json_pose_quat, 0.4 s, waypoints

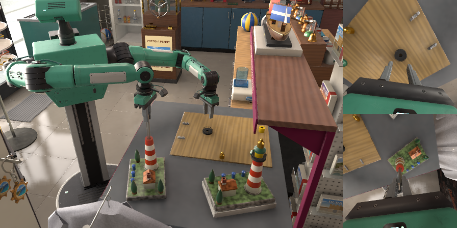R 525 223 301, 0 0 -100, 69 -72 0, 13. L 380 611 131, 1 0 -100, -100 -9 -1, 40. Base. Camera 1501 -85 954, -78 33 -53, 41 91 -2
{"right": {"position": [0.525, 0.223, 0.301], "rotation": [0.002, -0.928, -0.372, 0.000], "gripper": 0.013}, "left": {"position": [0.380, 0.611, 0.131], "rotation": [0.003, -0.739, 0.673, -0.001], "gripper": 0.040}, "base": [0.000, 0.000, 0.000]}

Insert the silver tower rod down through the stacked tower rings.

{"right": {"position": [0.525, 0.224, 0.278], "gripper": 0.000}}
